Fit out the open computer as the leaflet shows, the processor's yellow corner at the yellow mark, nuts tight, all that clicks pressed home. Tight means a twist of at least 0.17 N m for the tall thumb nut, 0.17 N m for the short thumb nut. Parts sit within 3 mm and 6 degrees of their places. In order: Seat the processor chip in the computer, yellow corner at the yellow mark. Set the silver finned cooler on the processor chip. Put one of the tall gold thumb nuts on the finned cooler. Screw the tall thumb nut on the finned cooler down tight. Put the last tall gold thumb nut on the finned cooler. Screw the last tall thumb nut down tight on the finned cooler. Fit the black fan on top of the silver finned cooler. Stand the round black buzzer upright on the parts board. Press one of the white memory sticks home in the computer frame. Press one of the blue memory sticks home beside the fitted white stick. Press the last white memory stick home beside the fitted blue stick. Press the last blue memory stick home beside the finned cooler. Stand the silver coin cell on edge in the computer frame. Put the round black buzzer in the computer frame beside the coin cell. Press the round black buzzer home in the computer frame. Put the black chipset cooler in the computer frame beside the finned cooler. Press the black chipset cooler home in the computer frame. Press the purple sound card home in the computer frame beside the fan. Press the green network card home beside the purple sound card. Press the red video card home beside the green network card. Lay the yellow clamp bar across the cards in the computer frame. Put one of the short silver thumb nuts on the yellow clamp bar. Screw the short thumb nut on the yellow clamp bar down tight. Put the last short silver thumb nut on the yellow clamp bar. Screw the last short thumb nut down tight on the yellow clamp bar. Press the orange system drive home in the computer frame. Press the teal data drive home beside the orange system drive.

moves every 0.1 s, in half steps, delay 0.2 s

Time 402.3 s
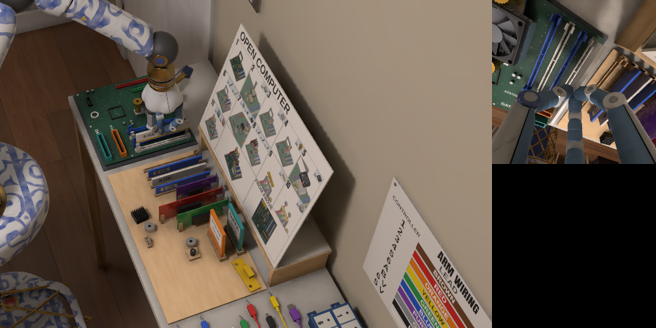C552 R474859555500600500542500409000t500490646i505505645m495505645e405754547

R499520498
R497522500
R500522500
R500520500e502514511
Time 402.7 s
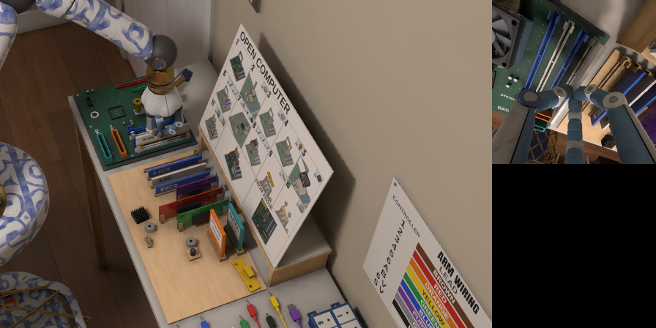C552 R474863555501600499541499409000t500490646i505505645m495505645e405756549

R500514500i465478463e501512510
R499510498e501506504
Re501504502
R500508500
